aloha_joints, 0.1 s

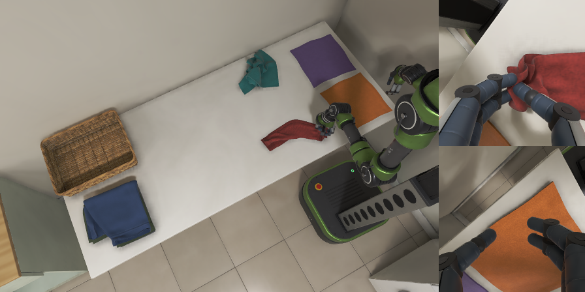R joints -2 -19 105 -26 -53 -137, 393 -246 102, 0 0 -100, -86 51 0, 39, tips 0 -28 145, 12 27 147, -12 27 147. L joints -13 -17 95 -19 -68 -118, 326 161 47, -24 -22 -94, 68 65 -33, 0, tips 0 10 144, 12 -2 146, -12 -2 147. Torso joints 814. Base. Camera -62 893 1560, 34 -12 -93, -41 -91 -3
[-0.220, -0.290, 1.661, -0.327, -1.185, -2.066, 0.00, 0.000, 0.010, 0.144, 0.012, -0.002, 0.146, -0.012, -0.002, 0.147, -0.042, -0.332, 1.826, -0.453, -0.932, -2.393, 0.31, 0.000, -0.028, 0.145, 0.012, 0.027, 0.147, -0.012, 0.027, 0.147, 0.814, 0.000, 0.000, 0.000]

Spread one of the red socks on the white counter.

[-0.090, -0.221, 1.590, -0.184, -1.221, -2.240, 0.00, 0.000, -0.019, 0.126, 0.012, 0.020, 0.132, -0.012, 0.023, 0.131, -0.042, -0.332, 1.826, -0.453, -0.932, -2.393, 0.31, 0.000, -0.029, 0.145, 0.012, 0.027, 0.147, -0.012, 0.028, 0.147, 0.814, 0.000, 0.000, 0.000]
